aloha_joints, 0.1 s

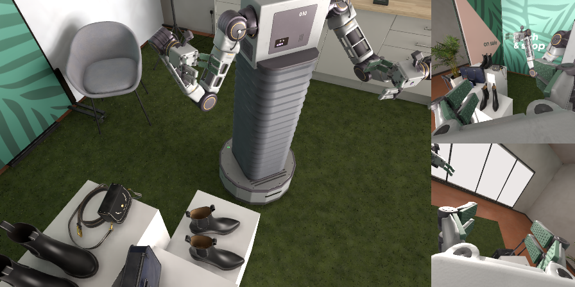R joints 6 23 72 137 -84 98 -32, 348 -483 489, 90 42 -12, 44 -88 20, 102. L joints 37 23 -13 98 -65 88 -37, 534 67 427, -22 -97 -9, -95 19 24, 112. Torso joints 509. Camera 1056 -718 1021, -60 22 -77, 36 93 -2
[0.653, 0.399, -0.229, 1.719, -1.126, 1.530, -0.651, 1.00, 0.099, 0.396, 1.260, 2.385, -1.461, 1.708, -0.555, 0.91, 0.509]

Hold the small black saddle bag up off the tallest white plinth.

[0.654, 0.399, -0.229, 1.718, -1.126, 1.530, -0.650, 1.00, 0.041, 0.332, 1.306, 2.358, -1.539, 1.706, -0.611, 0.91, 0.509]
